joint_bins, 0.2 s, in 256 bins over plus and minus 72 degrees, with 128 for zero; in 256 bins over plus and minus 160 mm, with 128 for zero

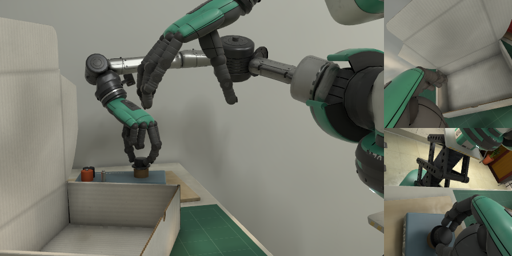R joints 128 46 -125 63 140 -109 -129, 515 -332 79, 0 -1 -100, -80 60 0, 28, tips 15 25 124, 23 69 125, 5 68 125, -10 43 56, -22 42 51. L joints 126 36 -75 113 83 -100 75, 464 49 245, -1 0 -100, -100 0 1, 96, tips 15 12 123, 21 -106 124, 4 -106 125, -13 -107 122, -28 -104 102. Torso joints 170. Base. Camera 560 661 296, -16 -98 -15, -99 16 -1

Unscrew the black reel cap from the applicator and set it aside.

131 144 134 141 129 147 165 95 128 126 128 128 129 128 128 129 128 128 128 130 128 126 132 129 128 129 127 128 127 128 255 128 128 128 128 128 128 128 128 128 128 128 128 128 128 128 126 128 128 128
